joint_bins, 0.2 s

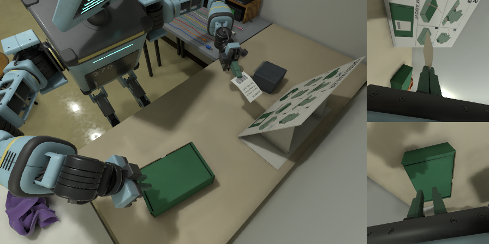R joints 134 33 -88 66 113 -83 -48, 657 -179 178, 6 42 -91, -99 14 0, 19. L joints 121 92 -98 129 -6 -11 6, 543 330 180, 88 -45 -15, 17 1 98, 0. Torso joints 282. Base. Camera 862 -187 714, -45 34 -83, 63 77 -3

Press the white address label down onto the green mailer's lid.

128 128 128 128 128 128 128 44 121 98 133 139 133 90 124 0 128 128 128 128
